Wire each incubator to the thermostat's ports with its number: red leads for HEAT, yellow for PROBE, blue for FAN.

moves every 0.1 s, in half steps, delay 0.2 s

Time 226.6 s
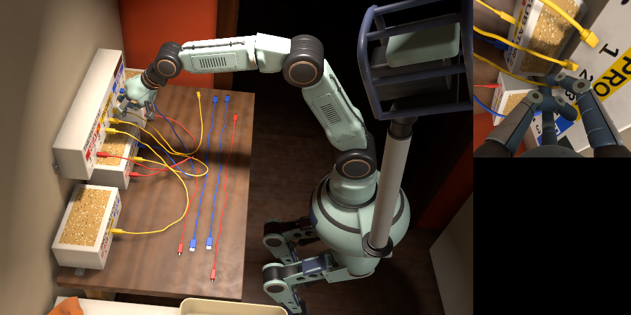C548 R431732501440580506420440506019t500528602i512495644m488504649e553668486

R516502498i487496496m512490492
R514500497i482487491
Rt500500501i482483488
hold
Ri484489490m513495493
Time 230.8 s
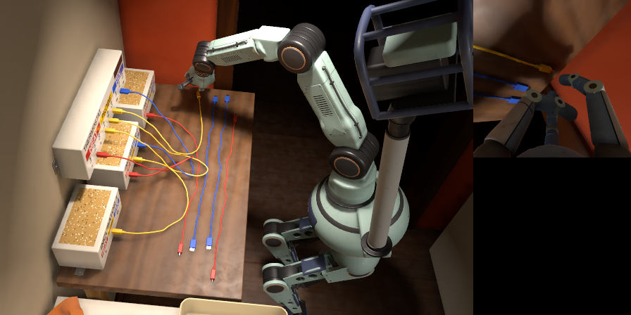C548 R485769576492587549485450585031t500528603i519511647m482510647e553671503

hold
hold
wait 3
R499512496500502500500
R496524491
R495530491501502502500
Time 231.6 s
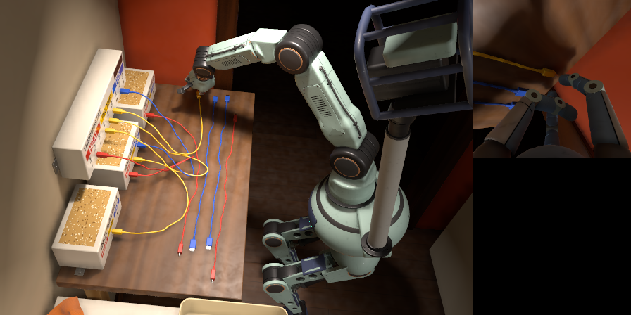C548 R485771576492587549485450585031t500528603i519511647m482510647e552672504

R497528493
R499522496
R500514500
R500508500
hold
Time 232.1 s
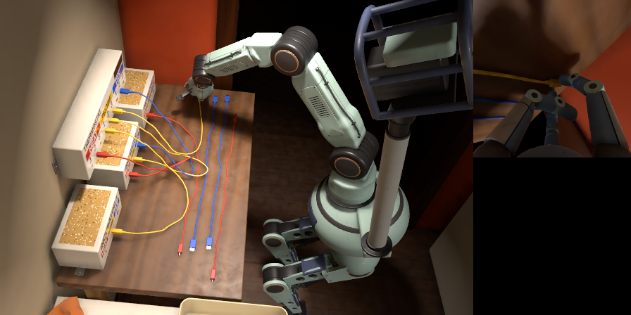C548 R484778574491586550486450585031t500528603i519511647m482510647e549674504

hold
hold
Ri492495500m508495500
Ri480488489m521488488
Ri479488488
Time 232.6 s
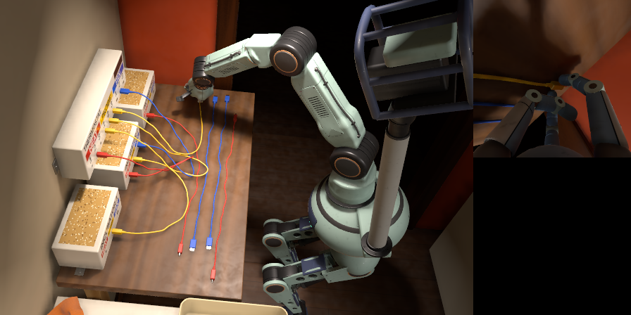C548 R484779574491586550486450585029t500528603i517510647m483510647e549674504

Ri480489486m520489486
Ri478494485m522494485
Ri476498486m524498485
hold
Rt500500499
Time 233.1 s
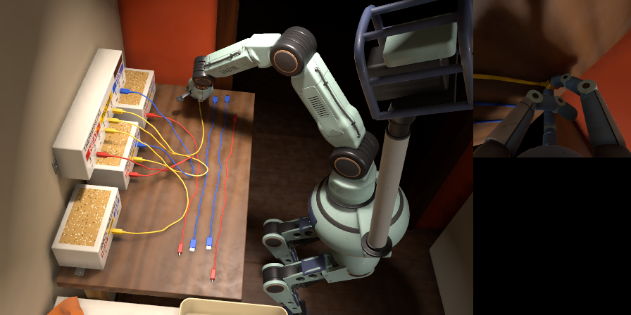C548 R484779574491586550486450585017t500528603i511500642m489499642e549674504

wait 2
R500488500
R500472500
R500456500
R500446500498498501500
R500438500498486501500
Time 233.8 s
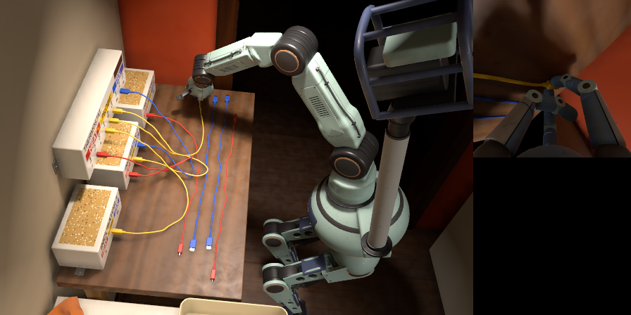C548 R484775574491586550486450585017t500528602i511500642m489500642e551672503

R500430500500474500500
R502424499502468499500
R500424500500464500500
R497424499500462500500
R497426499500462500500
